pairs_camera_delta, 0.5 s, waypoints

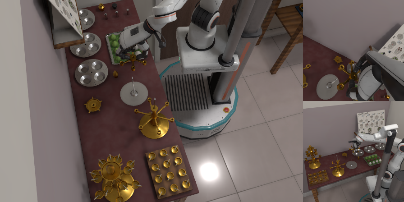R -88 -197 1340, -3 47 88, -100 5 -6, 15, tips 24 40 155, 25 88 157, 9 64 89, -14 61 79, -31 59 73. Base. Camera 1358, 0 -47 -88

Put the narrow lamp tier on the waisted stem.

position x=+78 y=+132 z=-109 rotation rx=-0.5 ry=+8.1 rz=+12.0 grip=-15 thumb thumb_x=+1 thumb_y=+17 thumb_z=-7 index index_x=+3 index_y=-14 index_z=-7 middle middle_x=+0 middle_y=+0 middle_z=+0 ring ring_x=+0 ring_y=+0 ring_z=+0 little little_x=+1 little_y=+0 little_z=+0 | base forward=+0 left=+0 turn_left=+0.0
